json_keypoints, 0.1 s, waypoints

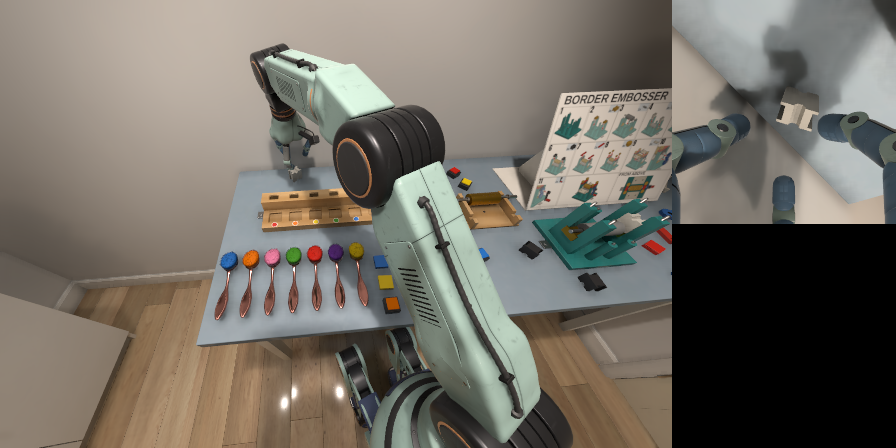R 662 112 87, 20 -5 -98, -9 99 -7, 56, tips 0 -36 146, 31 18 146, -31 18 147. Base. Camera 76 185 507, 57 -20 -80, -34 -94 0
{"arm": {"points": [637.2, 118.4, 204.5, 664.8, 74.7, 89.8, 658.3, 149.8, 84.5], "thumb": [0.0, -35.8, 146.4], "index": [30.7, 18.0, 146.4], "middle": [-31.3, 17.8, 146.8]}, "base": [0.0, 0.0, 0.000]}

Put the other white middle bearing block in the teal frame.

{"arm": {"points": [637.2, 120.8, 173.1, 663.9, 77.0, 58.2, 658.1, 152.5, 53.1], "thumb": [0.0, -36.6, 146.9], "index": [30.7, 18.1, 146.3], "middle": [-31.6, 17.9, 146.9]}, "base": [0.0, -0.1, 0.000]}
